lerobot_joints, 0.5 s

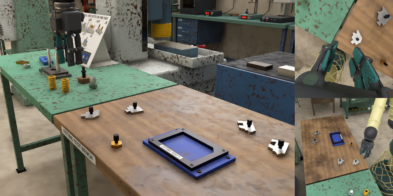R joints 161 11 26 119 -23 -51 38, 590 -79 195, -1 1 -100, -2 -100 -1, 39. Torso joints 535. Camera 11 -863 406, 73 59 -35, 63 -78 -1
{"j1.pos": 160.6, "j2.pos": 11.3, "j3.pos": 25.9, "j4.pos": 118.7, "j5.pos": -23.0, "j6.pos": -50.5, "j7.pos": 38.0, "grip.pos": 35, "t1.pos": 534.7}

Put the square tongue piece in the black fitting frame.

{"j1.pos": 154.8, "j2.pos": 12.3, "j3.pos": 18.6, "j4.pos": 122.0, "j5.pos": -29.4, "j6.pos": -41.0, "j7.pos": 37.3, "grip.pos": 35, "t1.pos": 535.3}
